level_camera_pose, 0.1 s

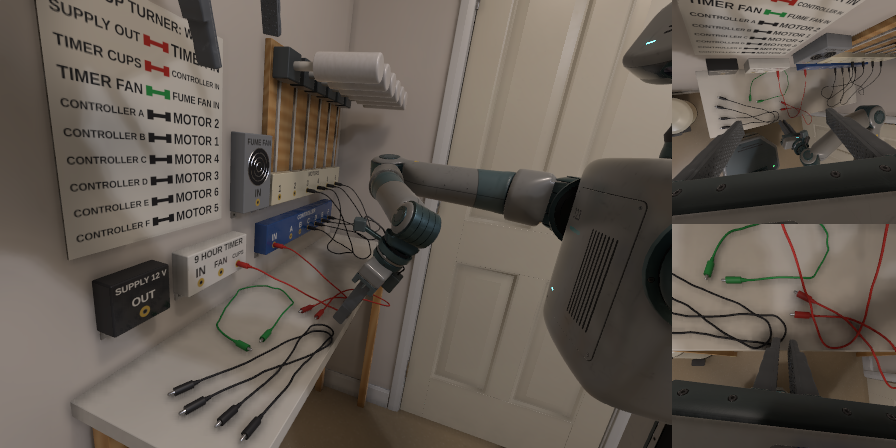R 51 355 593, -42 88 22, 46 0 89, 13. L -123 -111 413, 0 85 52, 29 -50 81, 128. Base. Camera 403, 3 25 97, 99 -10 0
R513589398458588522546500589013 L469472353500585552529450581128 B500500500

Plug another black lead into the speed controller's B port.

R511589399
